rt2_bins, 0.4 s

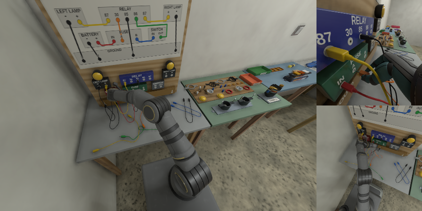R 638 159 134, 65 0 -76, 1 -100 1, 3, tips 13 27 105, 14 48 105, 5 38 55. Base. Head -15 48. Camera 16 139 670, 65 -17 -74, -26 -97 0

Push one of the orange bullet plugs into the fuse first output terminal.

0 128 128 127 128 128 128 255 128 128 128 128 128 128 128 128 128 128 128 128 128 128
